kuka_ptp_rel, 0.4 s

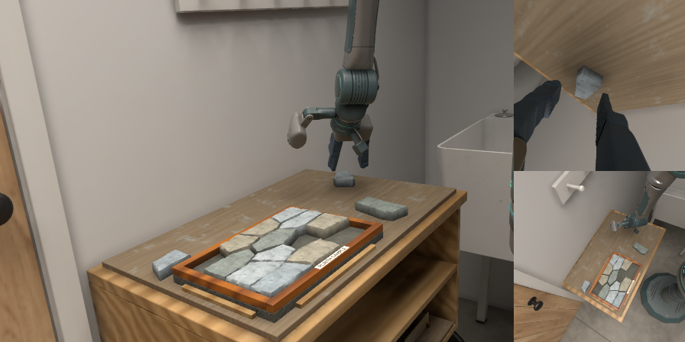R joints 8 58 112 38 -28 -2, 609 -155 75, 46 -36 -82, 70 71 8, 60. Torso joints 377. Base. Camera 2 836 397, 63 -72 -27, -77 -64 -9

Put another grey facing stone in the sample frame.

PTP_REL {A1 -0.30, A2 0.03, A3 0.06, A4 0.27, A5 -0.09, A6 0.02}
